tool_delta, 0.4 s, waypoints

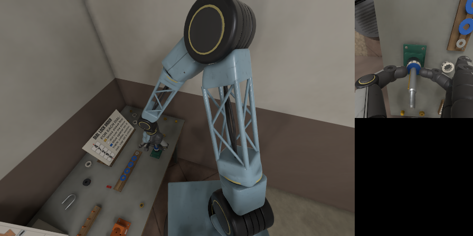R -133 767 404, 3 100 -1, -95 3 31, 25, tips 0 -26 158, 30 109 169, 0 22 160, -30 109 169. Base. Camera 819, 0 76 65, 100 0 0

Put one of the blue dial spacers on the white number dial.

R500500481500500500503t500499500i500502499m500502500r500502499 B500500500
